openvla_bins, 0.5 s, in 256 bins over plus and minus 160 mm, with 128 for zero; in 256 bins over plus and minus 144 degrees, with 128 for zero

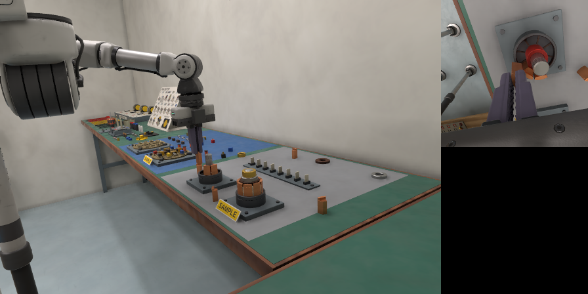R -67 5 837, 8 97 23, 86 -19 47, 5. Base. Camera 305, -8 -97 -23

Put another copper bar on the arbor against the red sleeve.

129 147 132 128 128 128 0 128 128 128
